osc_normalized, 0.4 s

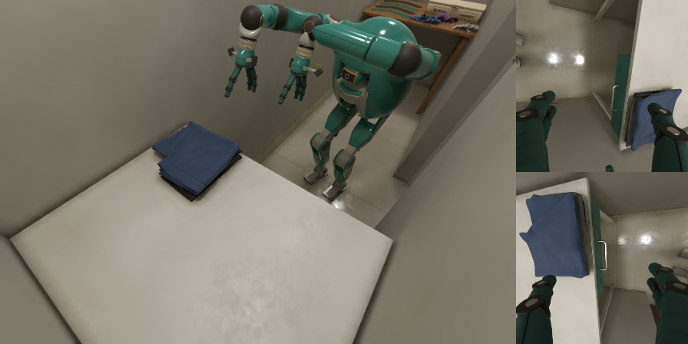R 709 -130 1010, 28 6 -96, -93 -23 -28, 126, tips 0 -75 146, 12 73 146, -12 74 146. L 574 7 993, 33 8 -94, 91 23 34, 126, tips 0 75 145, 12 -74 146, -12 -74 147. Base. Camera 1181 544 1490, -42 -50 -76, -78 63 2

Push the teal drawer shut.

done
